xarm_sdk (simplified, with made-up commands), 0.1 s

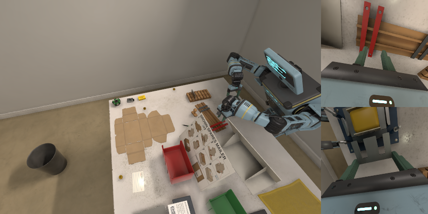R 401 -174 71, -2 20 -98, 99 10 0, 96. L 612 51 75, 0 -1 -100, 27 -96 1, 40. Base. Camera 1188 733 1107, -7 -65 -75, -99 15 -3
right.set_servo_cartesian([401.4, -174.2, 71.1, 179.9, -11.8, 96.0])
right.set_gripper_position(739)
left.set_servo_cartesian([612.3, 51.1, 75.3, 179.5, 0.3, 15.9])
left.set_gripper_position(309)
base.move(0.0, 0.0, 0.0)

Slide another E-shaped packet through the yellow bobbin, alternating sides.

right.set_servo_cartesian([401.0, -172.6, 69.6, 179.6, -11.6, 96.1])
right.set_gripper_position(632)
left.set_servo_cartesian([612.2, 51.1, 75.3, 179.5, 0.3, 15.9])
